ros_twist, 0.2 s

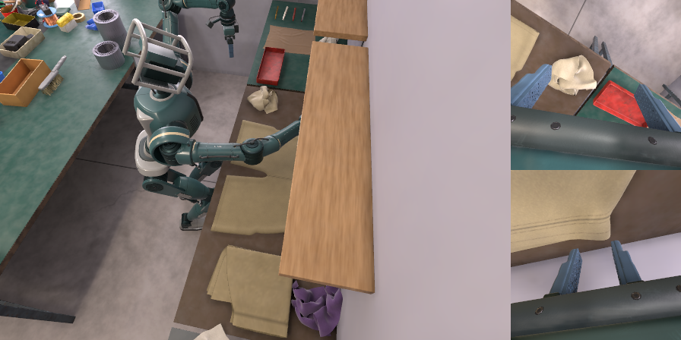R 730 -181 837, 54 -19 -82, 34 94 0, 40. L 335 298 1098, 0 0 -100, 0 100 0, 110. Base. Camera 268 -916 1929, 8 52 -85, 99 -15 0

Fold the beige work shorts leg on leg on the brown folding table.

right_twist: {linear: {x: 0.000, y: 0.000, z: 0.000}, angular: {x: 0.00, y: 0.00, z: 0.00}}
right_gripper: {position: 0.040}
left_twist: {linear: {x: -0.011, y: -0.001, z: 0.000}, angular: {x: -0.03, y: 0.00, z: 0.00}}
left_gripper: {position: 0.110}
cmd_vel: {linear: {x: 0.000, y: 0.000}, angular: {z: 0.00}}
